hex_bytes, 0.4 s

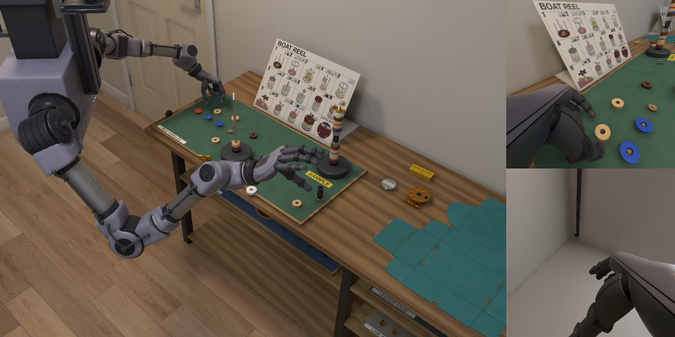R 129 874 992, 92 18 -35, 17 -98 -8, 96, tips 15 -12 123, 26 105 124, 5 106 125, -16 106 122, -40 102 103. L -180 1309 1934, 10 87 -48, -95 -5 -30, 28, tips 15 -16 125, 23 -76 125, 5 -43 74, -11 -40 66, -27 -38 59. Base. Camera 1369, -1 66 75, 100 1 0

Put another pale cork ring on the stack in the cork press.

80080080080080080000080080080080080080080080080080080080080080080080A7A396180D8007E9B43800800800800800800800800800800800800800800800800800800
